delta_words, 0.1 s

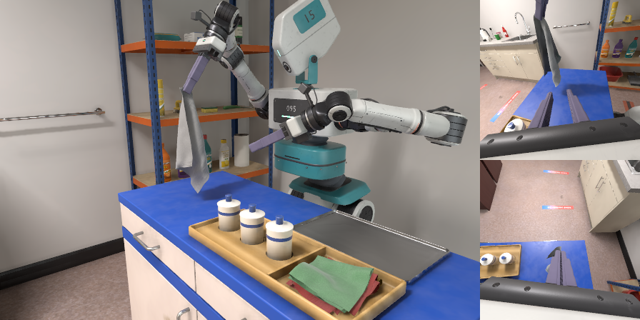R -161 42 1087, -48 85 -21, -45 -3 89, 2. L 49 204 1000, -77 47 44, 50 0 87, 36. Base. Camera 404, 0 24 97, 100 1 0

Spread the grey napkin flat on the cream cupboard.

R left 3 up 16 near 5 tipaway 3 ccw 6 tipleft 5 close 2 L right 0 B500500500
